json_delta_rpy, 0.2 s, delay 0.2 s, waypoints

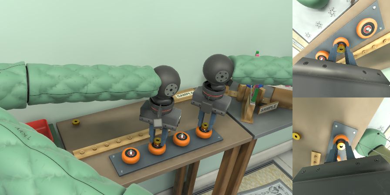R 629 73 56, 0 0 -100, -59 -81 0, 24. L 562 240 55, -1 0 -100, 46 89 0, 24. Camera -79 365 667, 81 -10 -57, -9 -99 6

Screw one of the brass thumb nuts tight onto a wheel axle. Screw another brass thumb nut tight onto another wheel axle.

{"right": {"position": {"x": 0.4, "y": -0.2, "z": -0.4}, "rotation": {"roll": -0.4, "pitch": -0.4, "yaw": -16.5}, "grip": 0.09}, "left": {"position": {"x": 0.2, "y": -0.7, "z": -0.4}, "rotation": {"roll": -0.1, "pitch": 0.0, "yaw": -16.5}, "grip": 0.09}}
